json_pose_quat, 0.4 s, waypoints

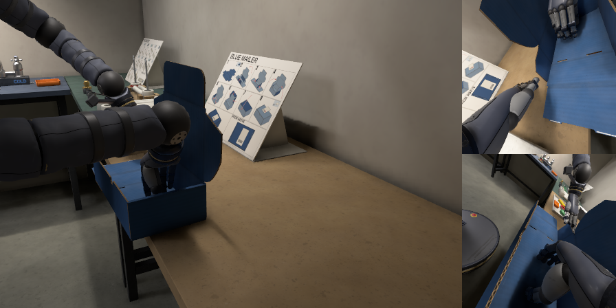R 413 -223 817, 0 0 -100, 8 100 0, 61, tips 16 9 125, 21 84 126, 4 84 125, -13 86 122, -27 88 109. L 464 77 806, -2 2 -100, -67 74 3, 29, tips 55 -104 74, 27 -141 100, 4 -153 102, -18 -147 96, -39 -121 88. Base. Camera 248 -892 1170, 43 84 -34, 89 -45 1
{"right": {"position": [0.413, -0.223, 0.817], "rotation": [0.002, 0.039, 0.999, 0.002], "gripper": 0.061, "thumb": [0.016, 0.009, 0.125], "index": [0.021, 0.084, 0.126], "middle": [0.004, 0.084, 0.125], "ring": [-0.013, 0.086, 0.122], "little": [-0.027, 0.088, 0.109]}, "left": {"position": [0.464, 0.077, 0.806], "rotation": [0.007, 0.359, -0.933, -0.014], "gripper": 0.029, "thumb": [0.055, -0.104, 0.074], "index": [0.027, -0.141, 0.100], "middle": [0.004, -0.153, 0.102], "ring": [-0.018, -0.147, 0.096], "little": [-0.039, -0.121, 0.088]}, "base": [0.000, 0.000, 0.000]}

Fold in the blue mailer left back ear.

{"right": {"position": [0.412, -0.225, 0.804], "rotation": [-0.001, 0.039, 0.999, 0.002], "thumb": [0.015, 0.009, 0.125], "index": [0.021, 0.084, 0.125], "middle": [0.004, 0.086, 0.126], "ring": [-0.013, 0.087, 0.122]}, "left": {"position": [0.454, 0.033, 0.806], "rotation": [0.000, 0.324, -0.946, -0.002], "gripper": 0.027, "thumb": [0.053, -0.105, 0.074], "index": [0.027, -0.143, 0.097], "little": [-0.040, -0.123, 0.085]}, "base": [0.000, 0.000, 0.001]}
